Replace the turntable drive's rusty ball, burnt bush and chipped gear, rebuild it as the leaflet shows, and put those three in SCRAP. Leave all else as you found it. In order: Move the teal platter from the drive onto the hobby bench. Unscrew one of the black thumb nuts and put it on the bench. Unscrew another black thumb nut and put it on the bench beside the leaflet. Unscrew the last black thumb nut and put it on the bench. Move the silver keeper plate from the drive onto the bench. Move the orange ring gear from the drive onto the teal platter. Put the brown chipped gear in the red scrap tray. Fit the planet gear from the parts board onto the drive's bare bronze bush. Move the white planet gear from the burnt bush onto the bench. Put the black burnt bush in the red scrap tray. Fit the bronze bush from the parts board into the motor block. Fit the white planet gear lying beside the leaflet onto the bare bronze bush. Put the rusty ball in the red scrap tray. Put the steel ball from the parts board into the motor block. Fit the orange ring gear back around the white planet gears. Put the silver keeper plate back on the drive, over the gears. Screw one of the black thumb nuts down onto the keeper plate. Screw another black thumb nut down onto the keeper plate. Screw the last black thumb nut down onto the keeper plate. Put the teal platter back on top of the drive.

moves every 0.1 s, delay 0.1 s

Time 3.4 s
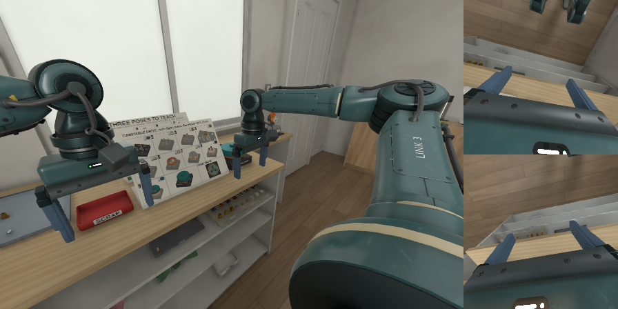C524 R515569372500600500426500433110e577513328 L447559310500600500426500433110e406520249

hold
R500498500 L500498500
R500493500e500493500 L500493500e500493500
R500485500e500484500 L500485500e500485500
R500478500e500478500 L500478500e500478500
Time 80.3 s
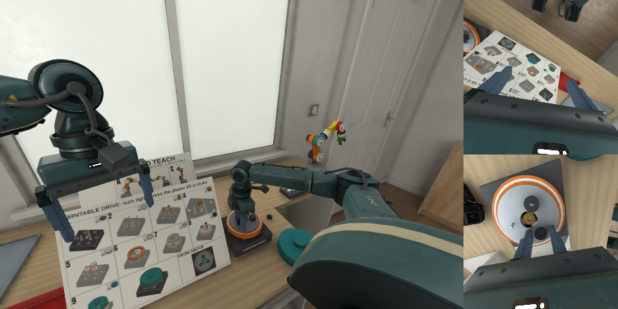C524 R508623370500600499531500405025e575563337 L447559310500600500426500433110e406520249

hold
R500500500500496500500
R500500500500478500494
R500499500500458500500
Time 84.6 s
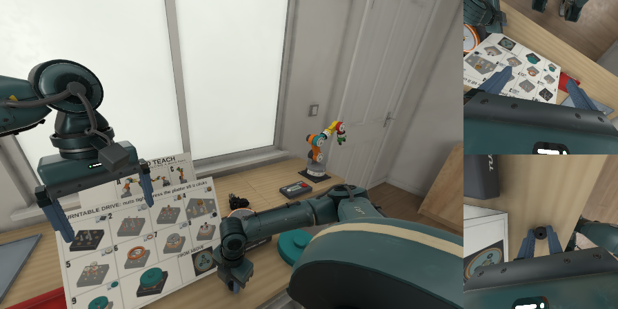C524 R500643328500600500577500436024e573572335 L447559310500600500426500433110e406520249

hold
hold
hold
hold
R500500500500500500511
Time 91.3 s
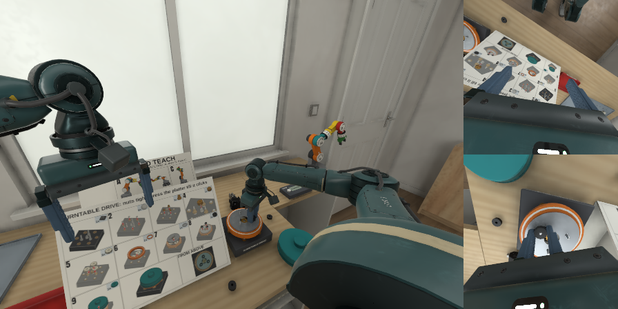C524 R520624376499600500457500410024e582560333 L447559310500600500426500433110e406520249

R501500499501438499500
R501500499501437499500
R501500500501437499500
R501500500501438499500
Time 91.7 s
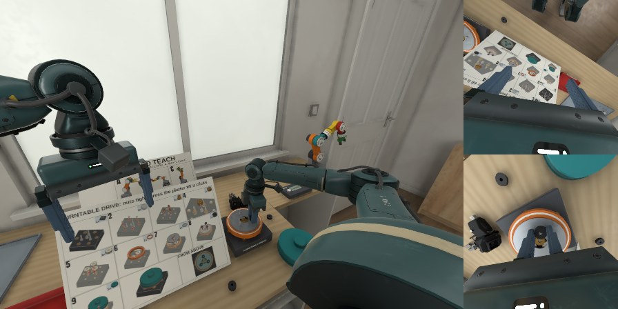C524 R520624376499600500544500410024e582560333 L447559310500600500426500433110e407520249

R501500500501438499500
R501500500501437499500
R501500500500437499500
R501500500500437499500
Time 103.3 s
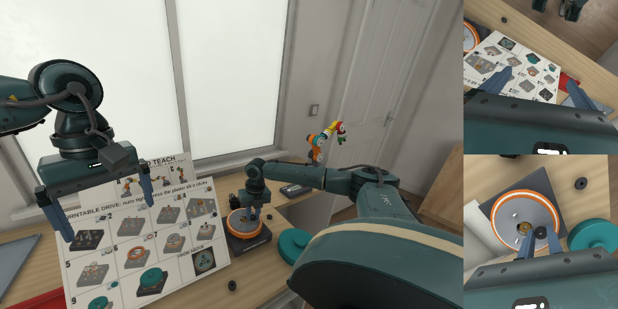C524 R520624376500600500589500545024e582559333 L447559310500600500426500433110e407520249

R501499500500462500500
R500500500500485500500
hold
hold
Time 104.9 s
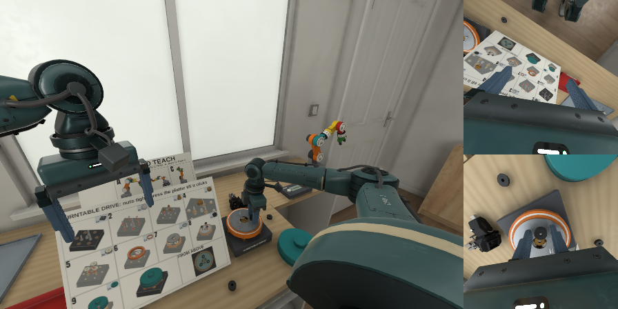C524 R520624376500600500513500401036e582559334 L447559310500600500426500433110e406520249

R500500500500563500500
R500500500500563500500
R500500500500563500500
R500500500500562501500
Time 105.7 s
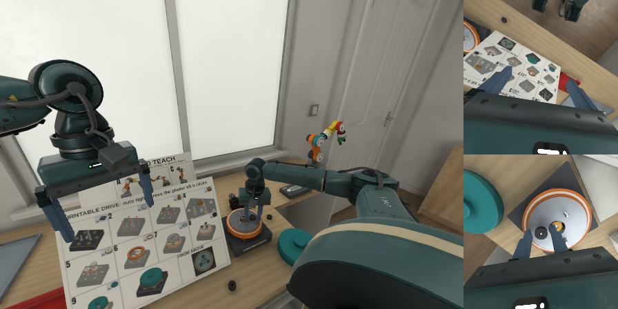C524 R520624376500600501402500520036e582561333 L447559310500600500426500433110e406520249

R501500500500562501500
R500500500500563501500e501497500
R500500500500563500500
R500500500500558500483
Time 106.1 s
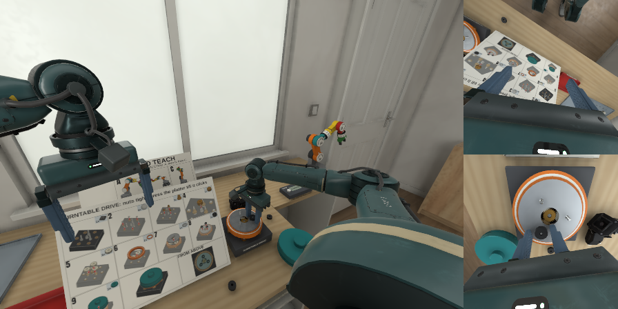C524 R520624376500600501455499589036e582560333 L447559310500600500426500433110e406520249

R500500500500538500500
hold
hold
hold
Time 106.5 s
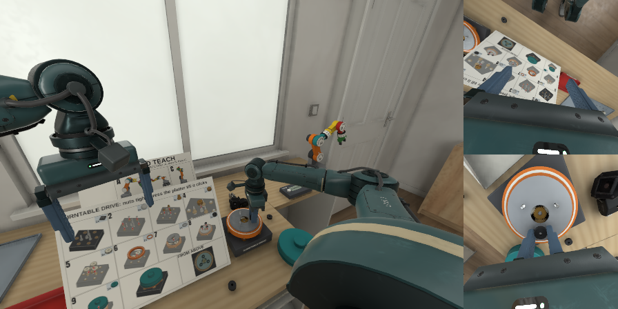C524 R520624376500600501487499599024e582561333 L447559310500600500426500433110e406520249

hold
R500500499500496500495
R500500499500475500500
R500500499499452500500
R500500499500440500500
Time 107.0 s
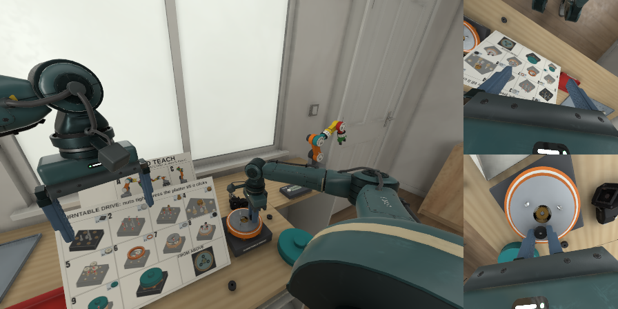C524 R520624376500600501455499589024e582561333 L447559310500600500426500433110e406520249

R500500499500437500500
R500500499500437499500
R500500499500437499500
R500500499500437499500
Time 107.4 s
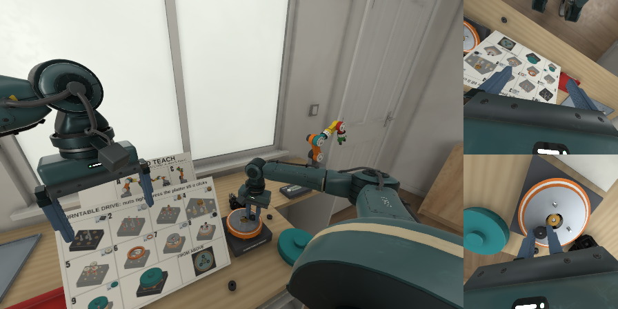C524 R520624376499600501402499521024e582561333 L447559310500600500426500433110e406520249

R501500499499436499500
R501500499499437499500
R501500499500437499500e500496501
R501500499500437499500
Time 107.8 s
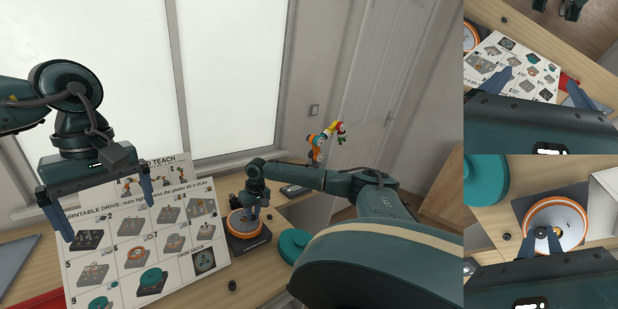C524 R520624376499600500416499445024e582561333 L447559310500600500426500433110e407520249

R501500499500437499500
R501500499500437499500
R501500499501437499500
R501500499501437499500
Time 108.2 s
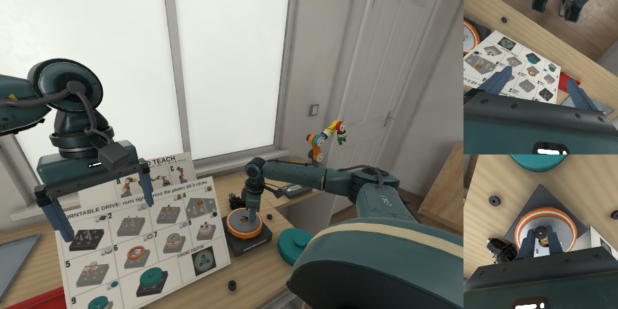C524 R520624376499600500490500400024e582560333 L447559310500600500426500433110e407520249

R501500500501437499500
R501500500500437499500
R501500500500437499500
R501500500500437500500
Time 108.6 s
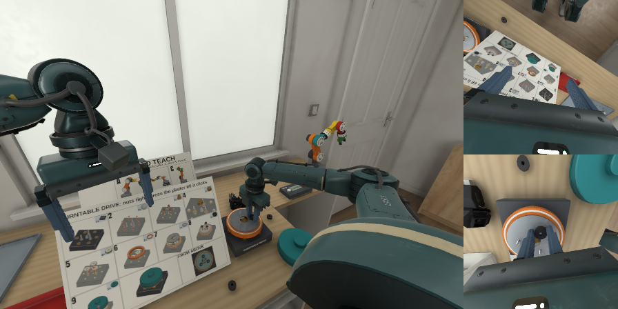C524 R520624376500600500572500431024e582560333 L447559310500600500426500433110e407520249

R501500500500437500500
R501500500500437499500
R501500500501442499500
R501500500501462500500
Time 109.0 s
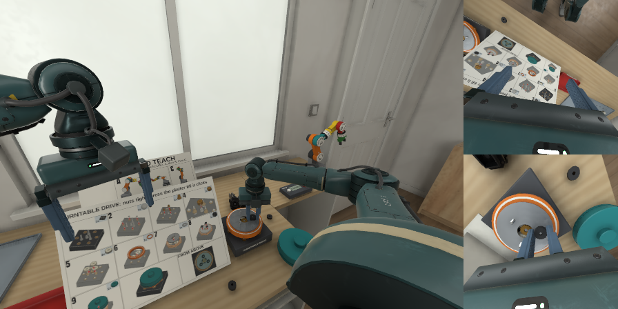C524 R520623376500600500598500522024e582560333 L447559310500600500426500433110e407520249

R501500500500485500500
hold
hold
R500500500500525500512e499497501
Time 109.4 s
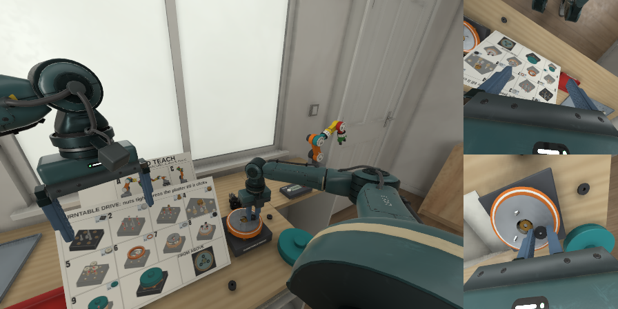C524 R520623376499600500594500535024e582560333 L447559310500600500426500433110e407520249

R500500500500550500500
R500499500500562500500
R500500500500563500500
R500500500500563500500
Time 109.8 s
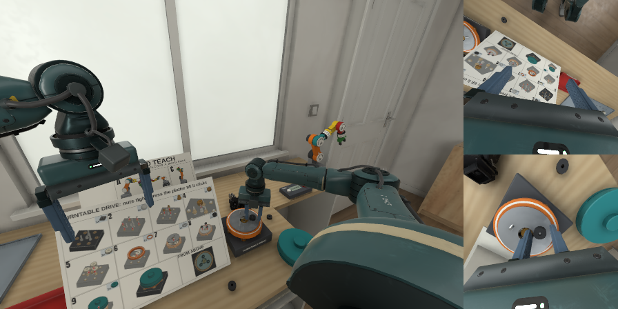C524 R520624376500600501591500459036e582560333 L447559310500600500426500433110e406520249

R500500500500563501500
R500500500500563501500
R500500500500563500500
R499500500500563500500
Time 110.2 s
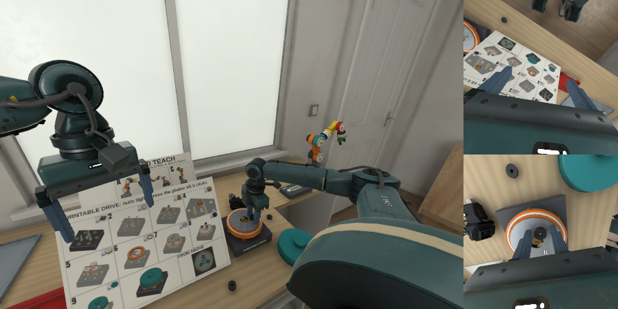C524 R520624376500600501524501403036e582560333 L447559310500600500426500433110e406520249

R500500500500562500500
R500500500500562501500e501497500
R500500500500563501500
R500500500500563501500
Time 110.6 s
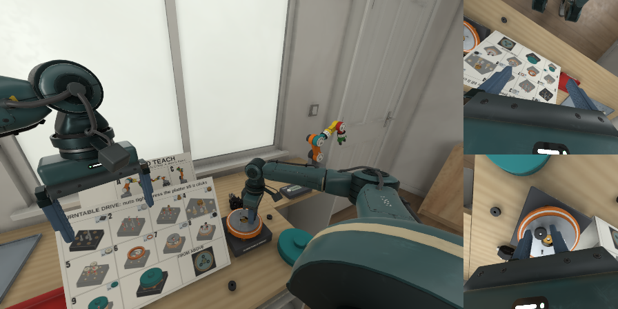C524 R520624376500600501449501414036e582560333 L447559310500600500426500433110e406520249

R500500500499563500500
R500500500499563500500
R500500500500563500500
R500500500500563500500
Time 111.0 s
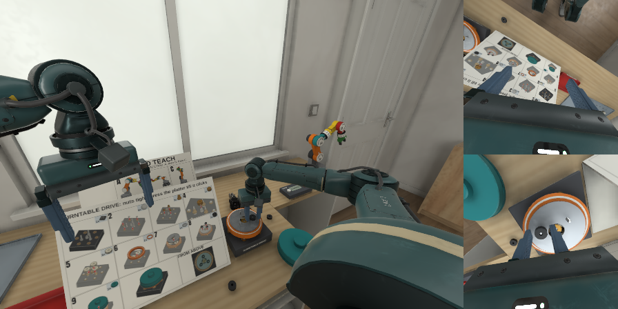C524 R520624376500600500400500498036e582561333 L447559310500600500426500433110e406520249

R500500500500562501500
R500500500500562501500
R500500500500563500500
R500500500500563500500e499498501
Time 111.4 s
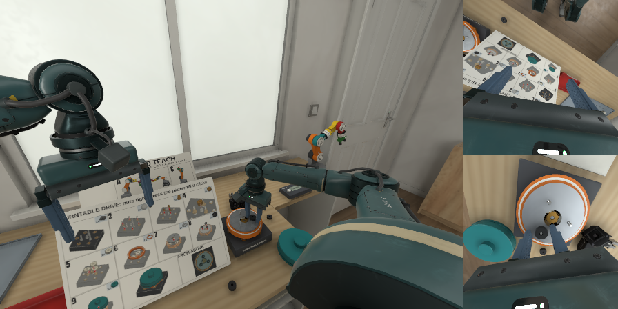C524 R520624376500600500436500577036e582561333 L447559310500600500426500433110e406520249

R500500500500559500484
R500500500500538500500
R500500500500515500500
hold
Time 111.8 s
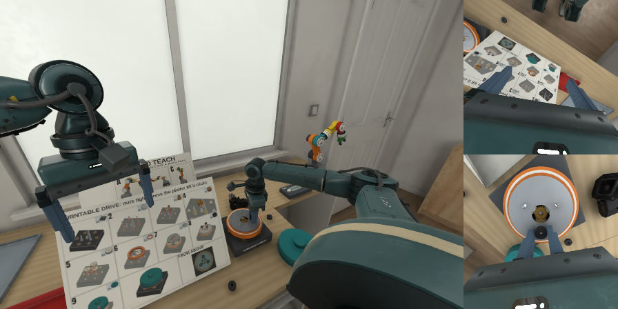C524 R520624376500600500487500599024e582561333 L448559310500600500426500433110e406520249

R500500499500496500500
R500500499500476500500
R500499499500454500495
R500499499500442500500
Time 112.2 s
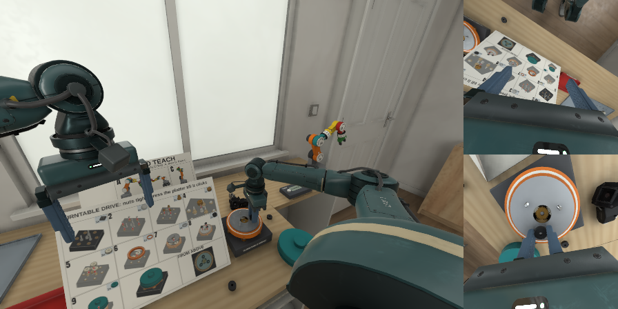C524 R520624376500600500456500590024e582561333 L447559310500600500426500433110e406520249

R500498499500440500500
R500498499500439500500
R500498499500440500500
R500497499500440500500
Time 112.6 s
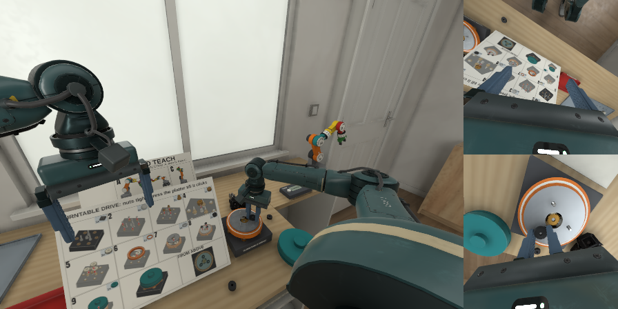C524 R520624376500600500404500527024e582561333 L447559310500600499426500433110e406520249

R501497499500440500500
R501497499500439500500
R501497499500439500500
R501497499500439500500
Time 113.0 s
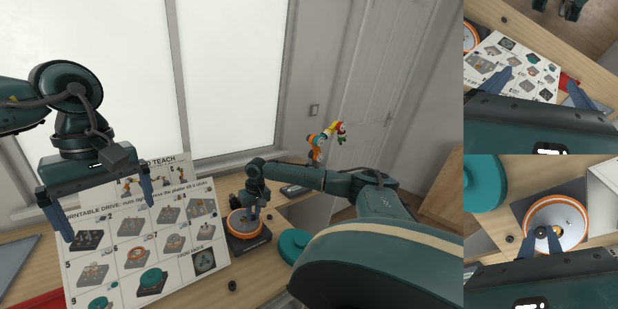C524 R520624376499600500417500445024e582561333 L447559310500600499426500433110e407520249

R501497499501440499500e500495501
R501497499501440499500
R501497499500440500500
R501497499500439499500
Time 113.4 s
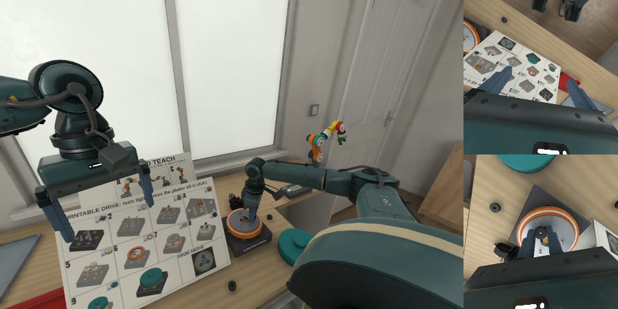C524 R520624375499600500487500401024e582560333 L447559310500600499426500433110e406520249

R501497499500440499500
R501497500500440499500
R501497500500440500500
R501497500500439500500
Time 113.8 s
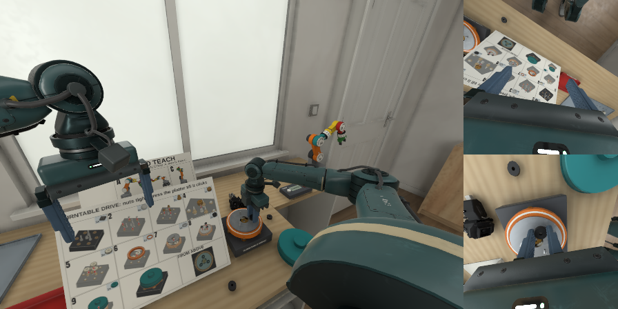C524 R520624375499600500566500425024e582560333 L447559310500600500426500433110e406520249

R501497500501440500500
R501497500501440500500
R501497500501440499500
R501497500501440499500
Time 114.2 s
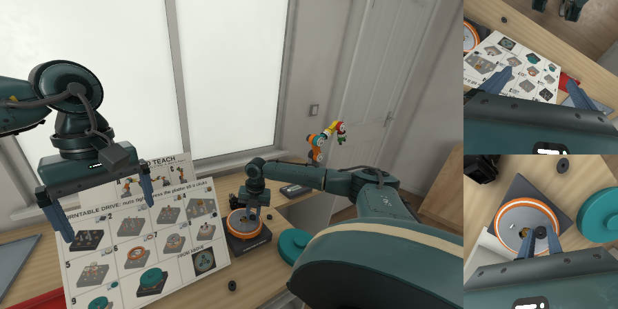C524 R520623376500600501600500501024e582560333 L447559310500600500426500433110e406520249

R500500500500444500500
R500500500499464500500
R500500500
R500500500500498500500
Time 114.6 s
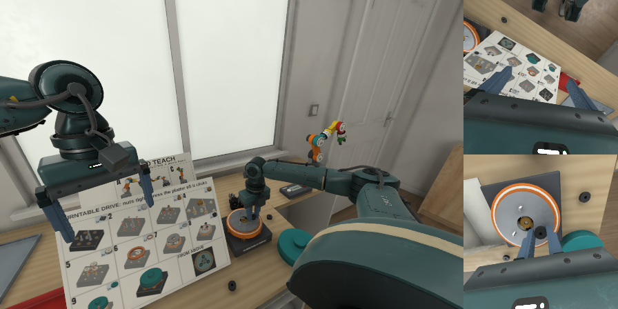C524 R520623376500600500586500552024e582560333 L447559310500600500426500433110e406520249

hold
hold
R500497500
R500495500
R500491500
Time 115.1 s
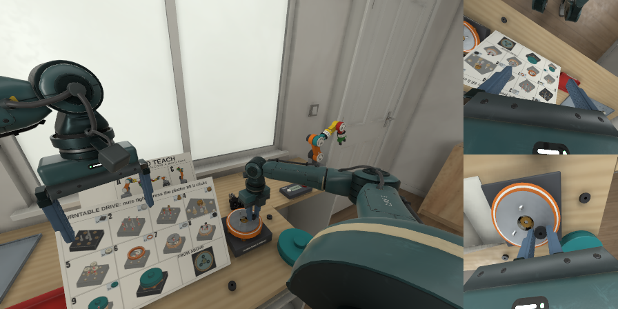C524 R520622376500600500585500552024e582560333 L447559310500600500426500433110e406520249

R502488500500502500500
R510483503500511500500
R522482507500523500500
R534486511500535500500
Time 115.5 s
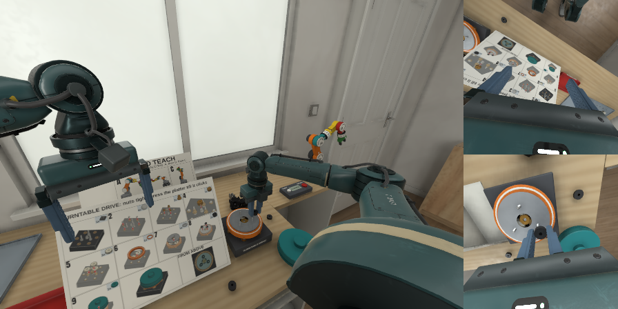C524 R524616377500600500593500538024e585556332 L447559310500600500426500433110e407520249

R542494514500544500500
R545507515500548500500
R544520514500546500500
R535538511500536500500
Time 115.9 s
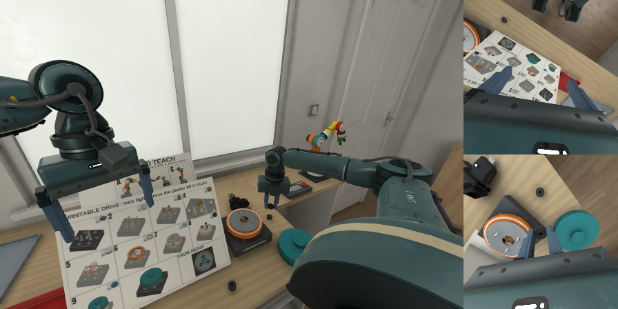C524 R542618383500600500597500474024e591550327 L447559310500600500426500433110e406520249

R524551508500525500500
R512554504500513499500
R504546502
R500531500501500500500
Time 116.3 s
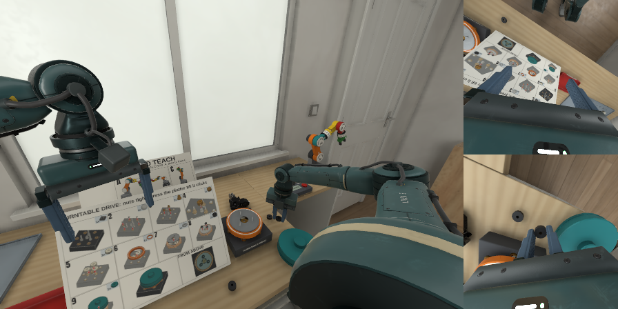C524 R549638385500600500588500452024e589555328 L447559310500600500426500433110e406520249

R500518500
R501509500
R500505500
R500503500
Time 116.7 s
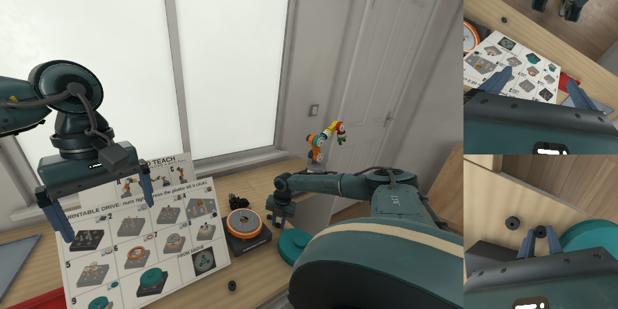C524 R549643385500600501588500452024e589557329 L447559310500600500426500433110e406520249

hold
hold
R500501500
hold
hold
hold
R500500500
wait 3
R500500500500500500511
hold
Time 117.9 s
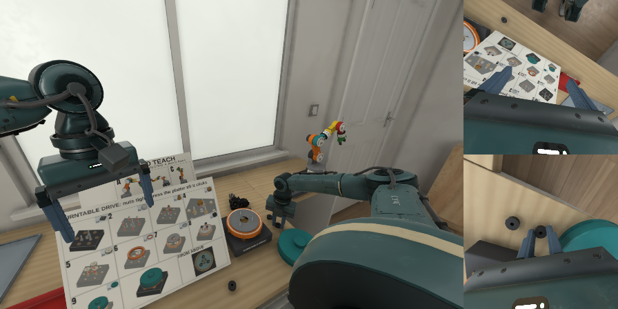C524 R549643385500600500588500452024e589557329 L447559310500600500426500433110e406520249

hold
hold
hold
R500499500
R499497500
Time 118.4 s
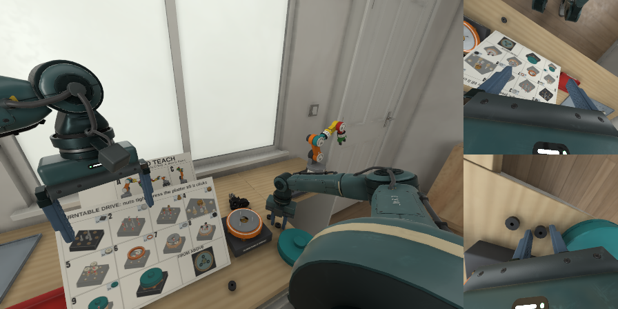C524 R549643385500600500588500452035e589557329 L447559310500600500426500433110e406520249

R499493500
R500486500500501500520
R500473499
R496460498500502500500
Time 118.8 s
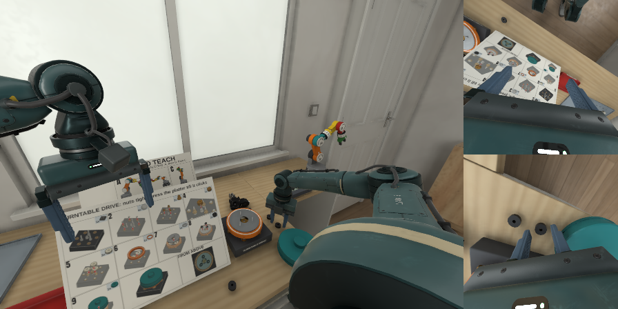C524 R548637385500600501587500452049e590554328 L447559310500600500426500433110e406520249

R487449494500506500500
R477448489499512500500
R463460481499520500500
R451476475499526500500
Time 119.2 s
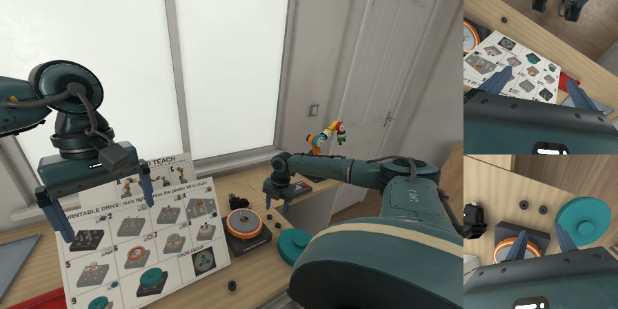C524 R540617380500600501578500438055e591550327 L447559310500600500426500433110e406520249

R444492471500530500500
R446503473500529500500
R459512479499522501500
R475515487499514501500
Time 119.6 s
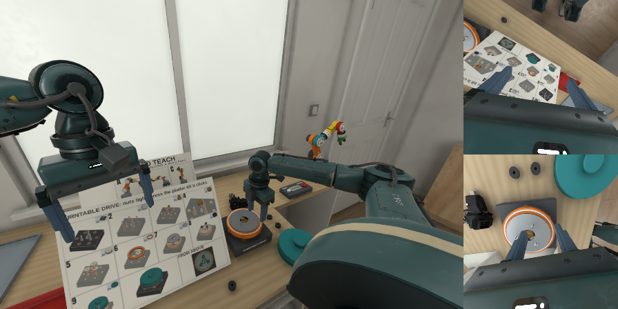C524 R519617370500600500550500413055e584559332 L448559310500600500426500433110e407520249

R489511494
R496504498500502500500
hold
hold
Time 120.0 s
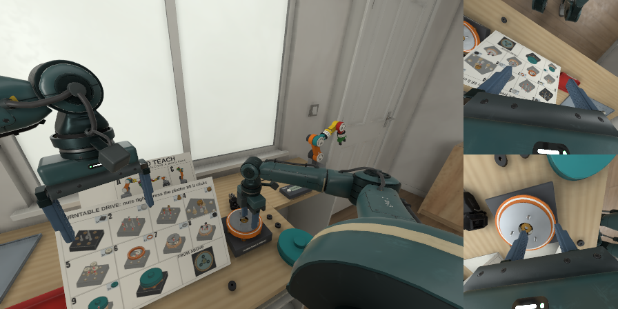C524 R516619368500600500544500410055e582561333 L447559310500600500426500433110e406520249

R500508500
R500516500
R499518499
R500514500
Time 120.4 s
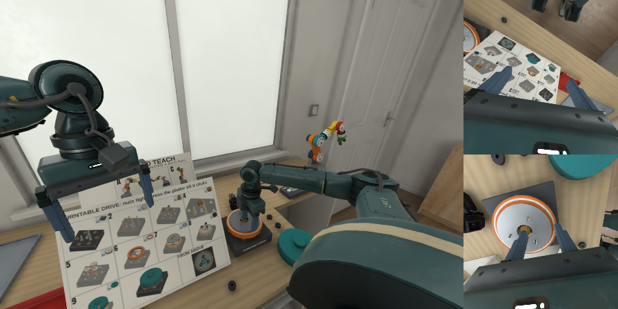C524 R516624368500600500545500410055e582562333 L447559310500600500426500433110e406520249

R500509500
R500504500500501500479
R500501500
R500501500
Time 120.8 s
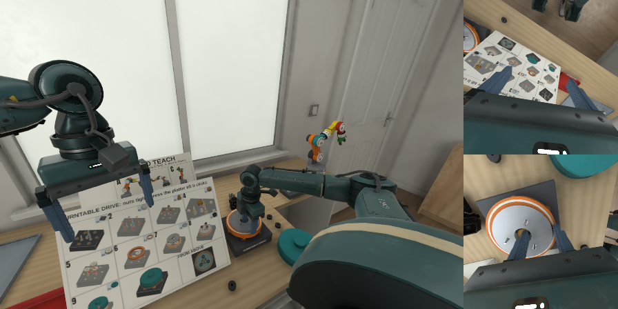C524 R516627368500600500544500410043e582563333 L447559310500600500426500433110e406520249

hold
R500500500
R500497500
R500492500
R500484500
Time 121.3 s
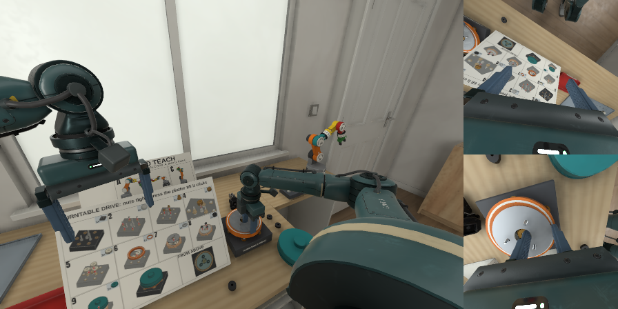C524 R516625368500600500544500410042e582562333 L447559310500600500426500433110e406520249

R501479498500498500500
R506477488500487500500
R514479476500474500500
R522485463501461500500
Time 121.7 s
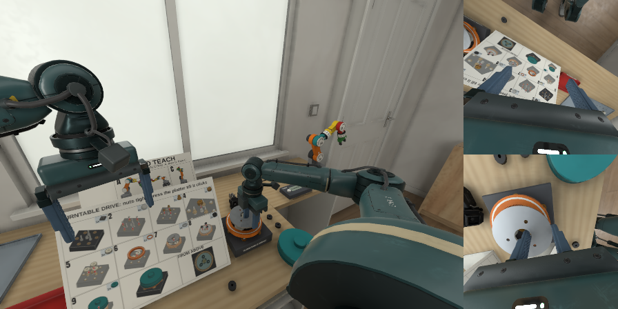C524 R517618365500600500554500416042e584560332 L447559310500600500426500433110e407520249

R526495454500453500500
R527512451499450499500
R526528455499453499500
R519546467500465500500
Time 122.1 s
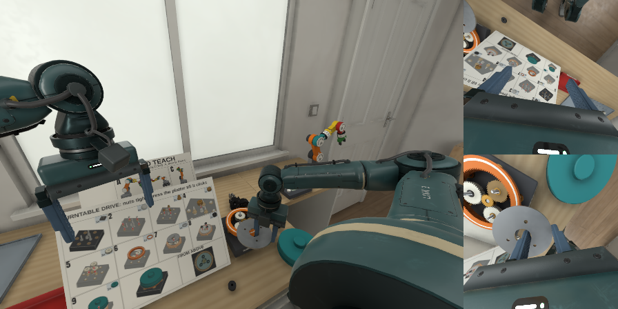C524 R528619346501600500594499467042e595545323 L447559310500600500426500433110e406520249

R512556480500479500500
R505551490499491500500
R502538496
R500520500
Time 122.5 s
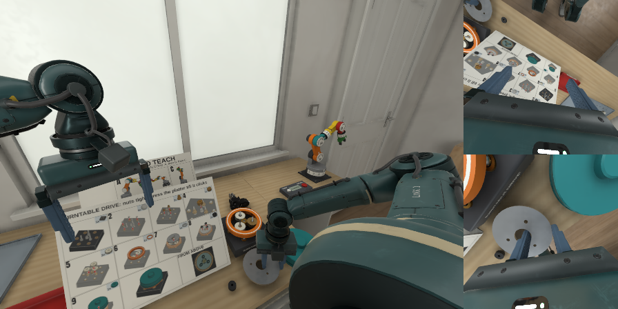C524 R532639338501600500600499494042e595545323 L447559310500600500426500433110e406520249

R500507500501500500500
hold
hold
hold
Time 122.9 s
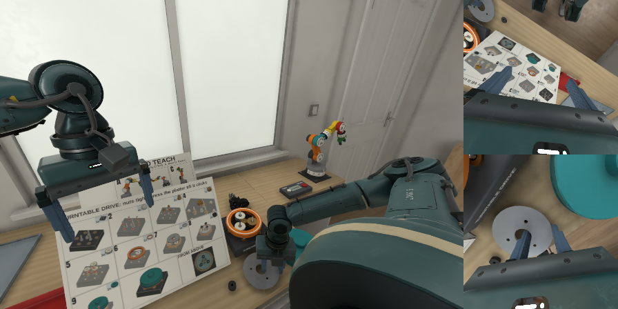C524 R532643338501600500600499494042e594548324 L447559310500600500426500433110e406520249

R500501500
R500503500
R500505500
R499506500500500501500
R499506500
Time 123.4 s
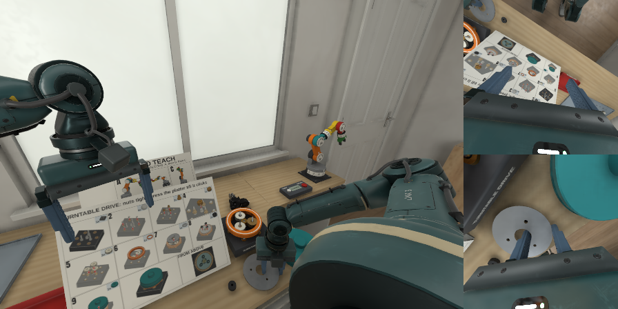C524 R532644339500600500600500494042e594549324 L447559310500600500426500433110e406520249

R500499500500500500500
hold
hold
R500500500
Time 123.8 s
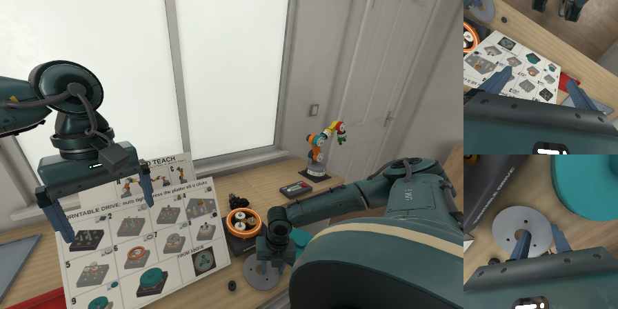C524 R532644338500600500600500494042e594549324 L447559310500600500426500433110e406520249

hold
hold
R500500500500500500512
hold
hold
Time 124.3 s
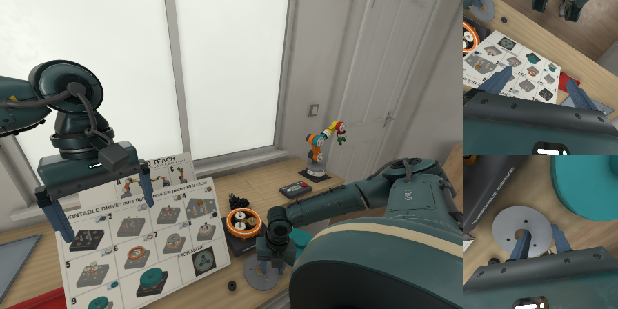C524 R532644339500600500600500494052e594549324 L447559310500600500426500433110e406520249

hold
R500498500
R500494500
R498486503500503500478
R493476511500513500500
